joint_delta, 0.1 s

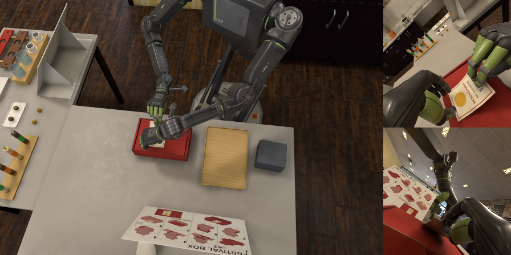R joints 29 35 -66 92 -86 -33 131, 553 -57 893, 77 40 -50, 45 21 87, 0, tips 15 42 123, 23 53 125, 6 53 125, -10 43 56, -22 42 51. L joints 64 2 -50 42 66 -62 -37, 631 -19 892, 0 0 -100, -47 88 0, 30, tips 15 -24 124, 21 -70 125, 4 -70 125, -12 -70 122, -28 -73 109. Torso joints 459. Base. Camera 896 428 2011, -33 -28 -90, -59 81 -4

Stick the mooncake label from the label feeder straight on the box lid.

R500500500500500500500501t499508497i499497499m500496498r500499500l500500500 L491497500492498511492501t500500500i500500500m500500500r500500500l500500500 B500500500
